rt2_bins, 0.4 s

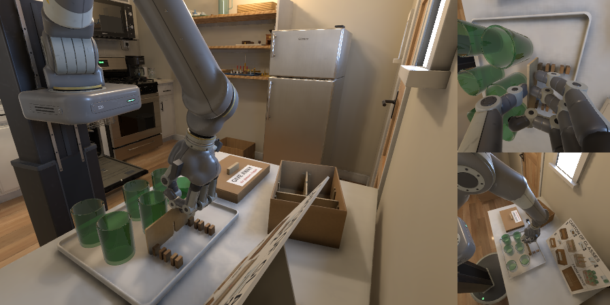R 466 -126 88, -30 7 -95, 93 -20 -31, 0, tips 0 -21 176, 30 11 178, 0 2 174, -30 -26 127. Base. Camera 729 -565 421, -30 88 -36, 94 33 1

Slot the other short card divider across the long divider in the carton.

0 129 128 181 128 128 127 255 128 128 128 128 128 128 128 128 128 128 128 128 128 128 128
